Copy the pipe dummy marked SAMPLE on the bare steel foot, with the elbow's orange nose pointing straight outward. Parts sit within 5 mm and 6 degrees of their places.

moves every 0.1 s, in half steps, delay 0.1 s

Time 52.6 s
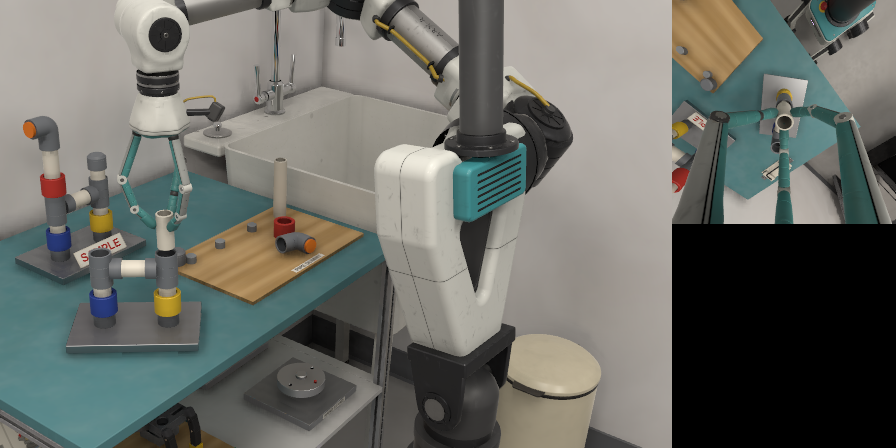C525 R442643546500600499472499404020t500484698i514509698m486508698e512559600

R501512496498500502500
R501518496498500502500
R502522498
R502524498
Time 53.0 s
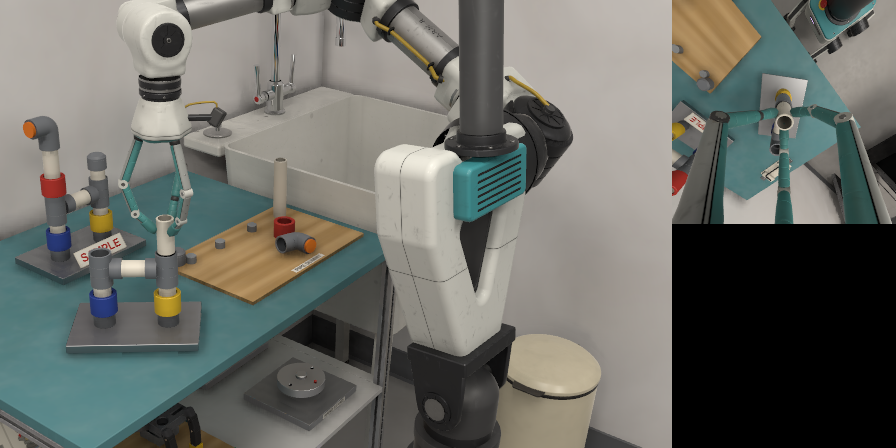C525 R442645546499600498472498404020t500484698i514509698m486508698e512560601

R502524498
R500520498
R499518496
hold
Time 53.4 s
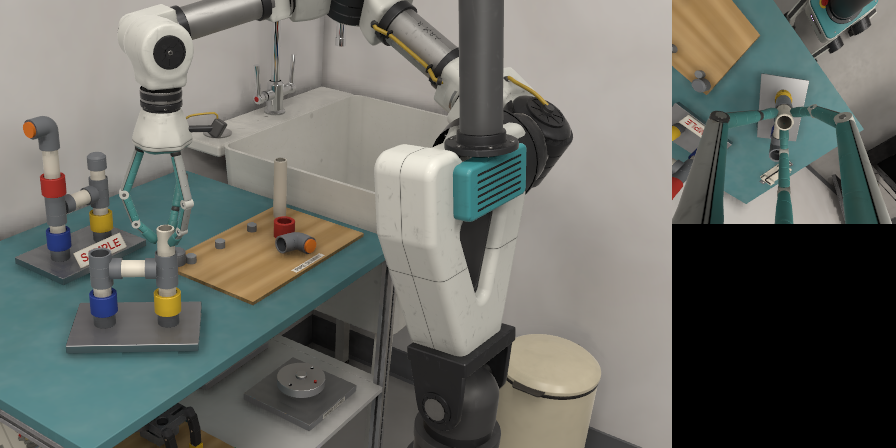C525 R442649546499600498472498404020t500484698i514509698m486508698e511562602

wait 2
Rt500508498i489493496m511493496
R502498498t500499500i500500501m500500501
R502496498i501500500m499500500
R502488498t500499500i501501500m499501500
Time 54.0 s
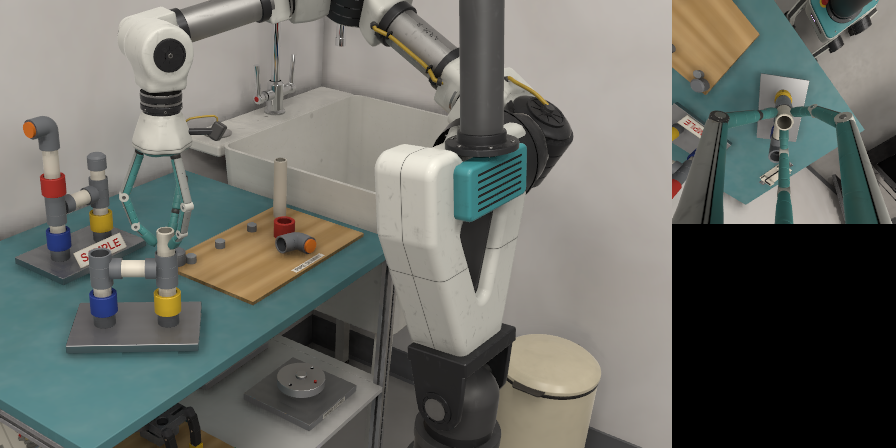C525 R442650546499600498472498404023t500482698i516509699m484509699e511562602

R502466500t500499499i501501499m499501499
R503448508t500498500i502501500m498501500
R511456543500498500500t500491501i508504500m492505500
R521482584502496500500t500489502i509505501m490506501
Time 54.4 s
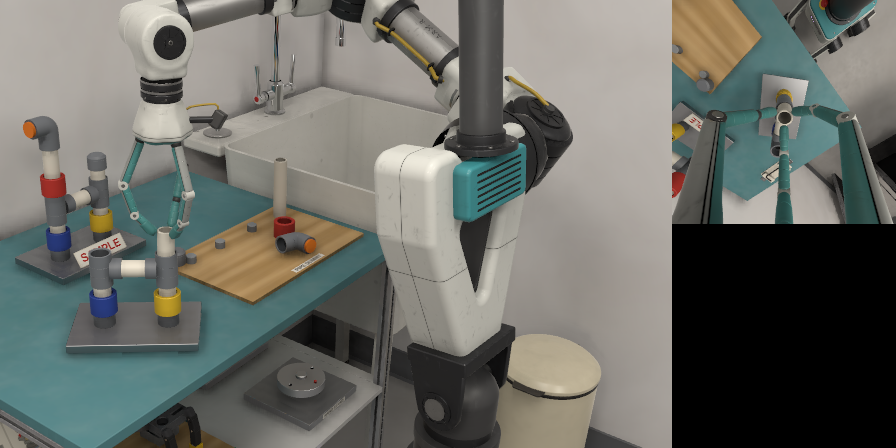C525 R442643548499600498472498404032t500478698i519511699m481511699e514560603

R523518614502496500500i507504501
R523542622502496500500t500496500i504502500
R510556620502494500500
R496562618t500499500
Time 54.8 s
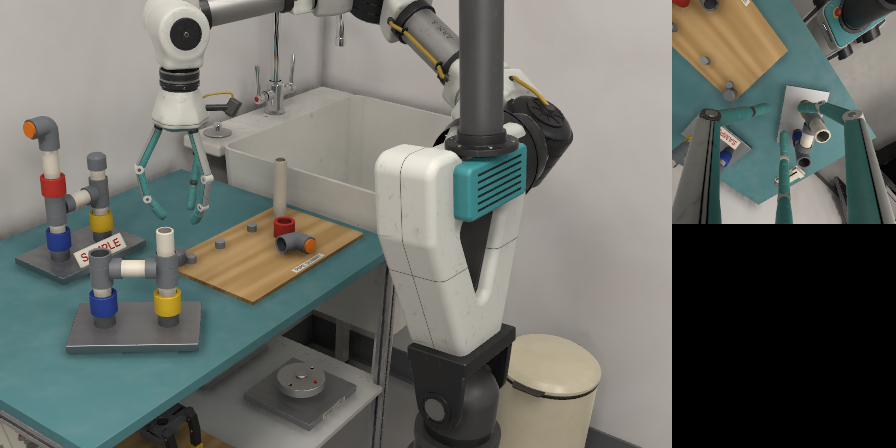C525 R446649569499600499475499403049t500469699i527515699m474516700e524564614

R477564615502494500500
R464564613
R455570604502496500500
R456578594502496500500
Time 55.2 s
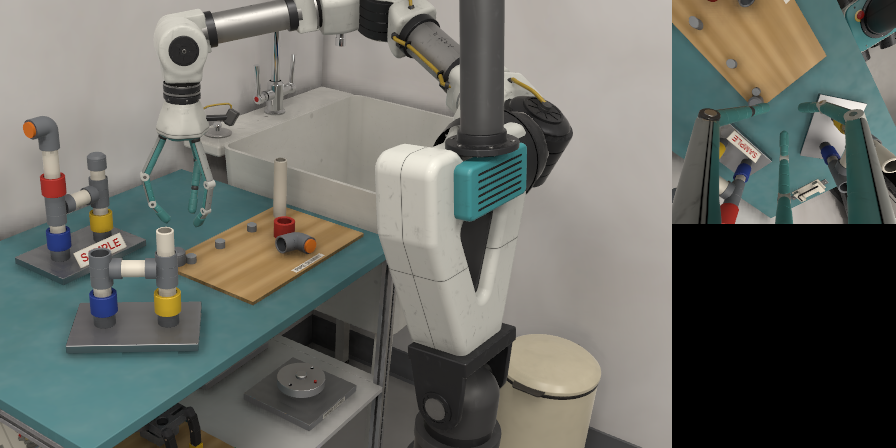C525 R441660589500600499478499403050t500469699i527516699m473516700e525574619

R464582570504496499500
R477578546504496499500e480542499
R487558522e488532500
R495540507502498502500e492524501
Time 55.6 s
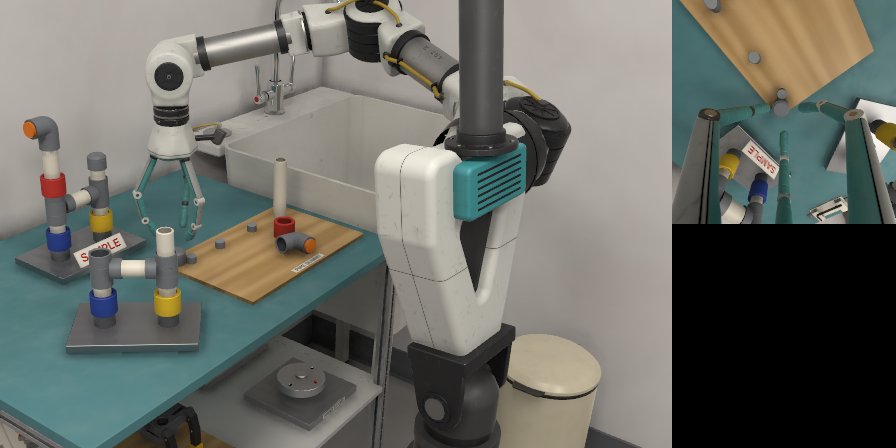C525 R436673599501600500480500402050t500469699i527516699m473516700e522581619

R498520500e498514502
hold
hold
hold
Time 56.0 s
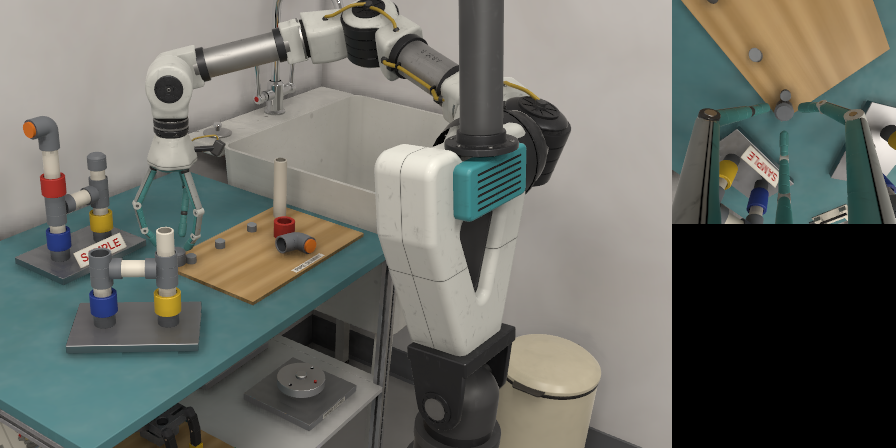C525 R436677600500600500481500402050t500469699i527516699m473516700e521583619

R502518498t500503500i498499500m502498500
R502538498t500505500i496498500m504497500
R500544498t500505500m504497500
R500534498t500505500i496498500m505498500
R500516498t500505500i496498500m505498500
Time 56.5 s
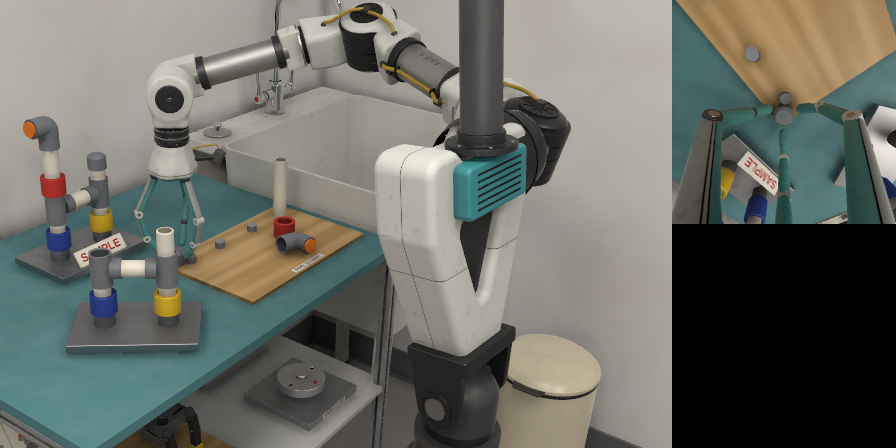C525 R436682600500600500481500402041t500473699i524514699m477513700e520586619

Rt500505500m505498500
Rt500505500i497498500m504497500
Rt500501500i497498501m500499500
Rt500499500i501500501
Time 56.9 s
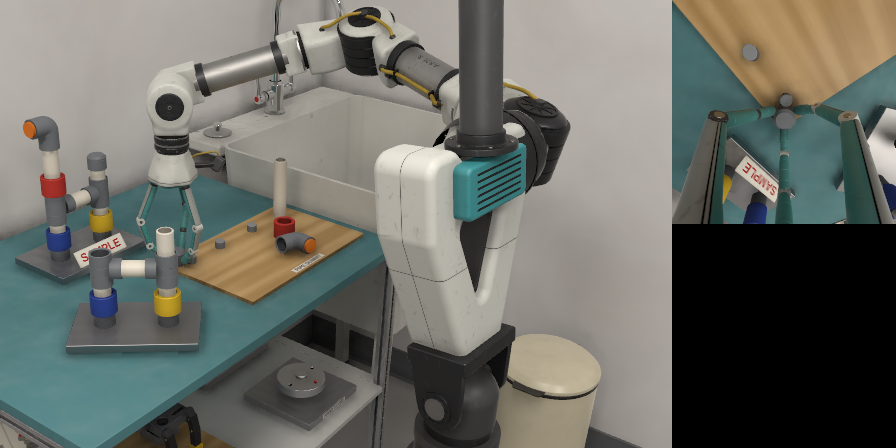C525 R436685600500600500480500402031t500479700i520511700m481511700e520587619

Rt500507498i493496498m509494497
Rt500514496i486492495m517490494
hold
Ri485491494m516490494
R499498496
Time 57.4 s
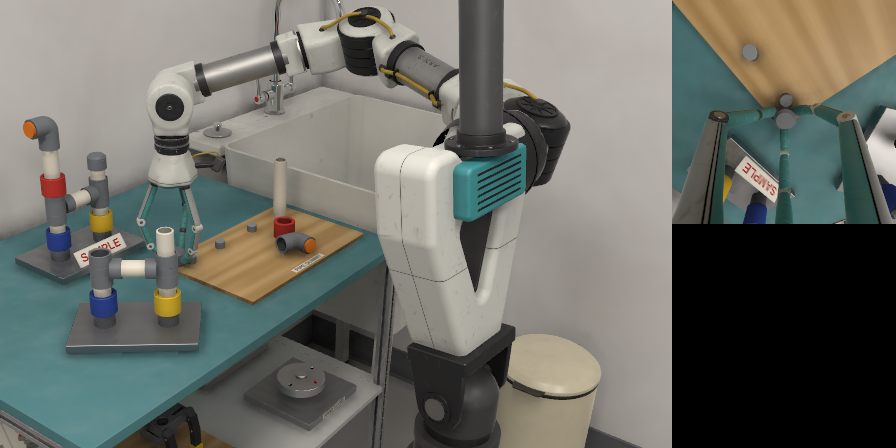C525 R436685600500600500480500402028t500481699i519511699m483511699e520587619

hold
hold
hold
R502476498
R501452496
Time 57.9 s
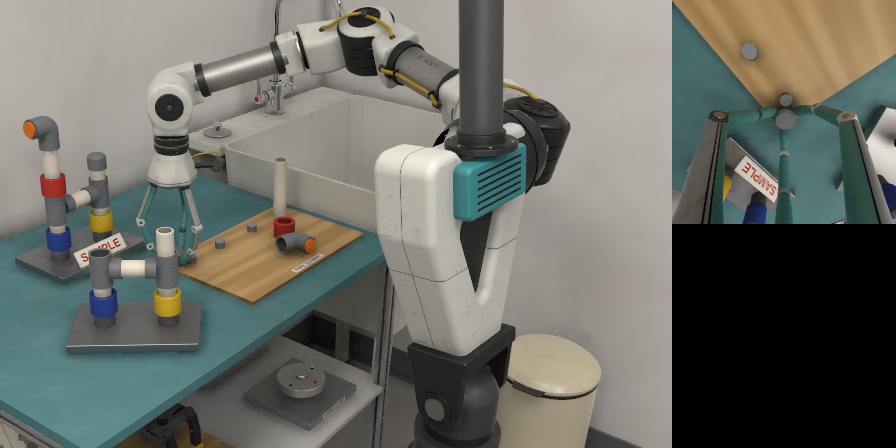C525 R436685600500600500480500402028t500481699i519511699m483511699e520587619

R502418488
R505396477
R504388459500500500500
R507392440
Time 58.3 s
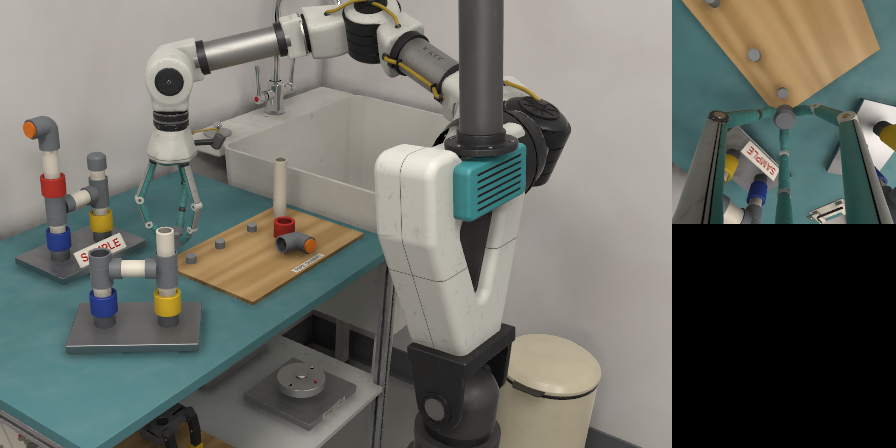C525 R436671598500600500480500402028t500481699i519511699m483511699e521581619

R510404420
R510416405
R512426395e487452470
R512434391500500500500e483456466
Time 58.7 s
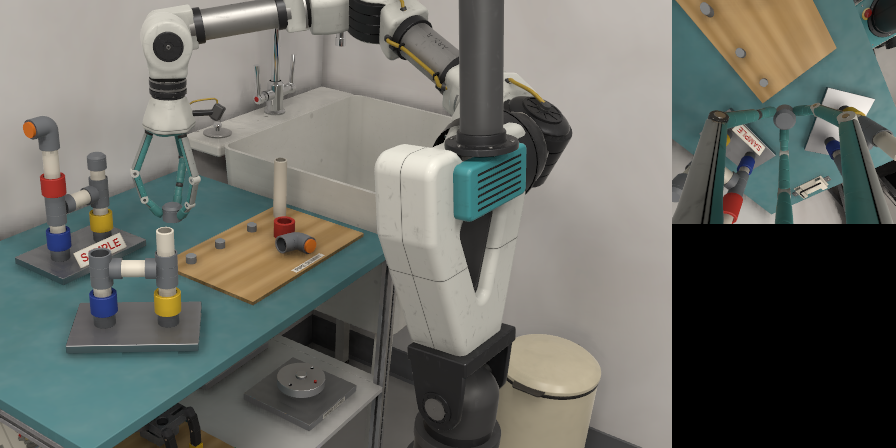C525 R438653582500600500480500402028t500481699i519511699m483510699e521570614

R513436389e482454462
R513438389
R513442387
R513446389
